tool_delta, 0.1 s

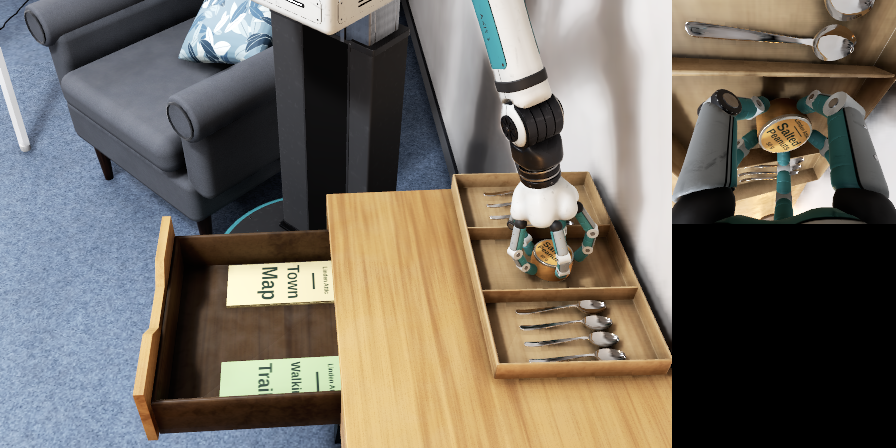R 348 837 810, 27 95 -17, 64 -31 -71, 63, tips 0 -40 147, 36 -12 146, 24 32 146, -23 31 147, -37 -13 147. Camera 1008, 0 69 73, 100 0 0

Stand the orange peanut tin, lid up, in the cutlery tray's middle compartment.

R500500500500500500501t500500499i500501500m500501500r500501500l500501500
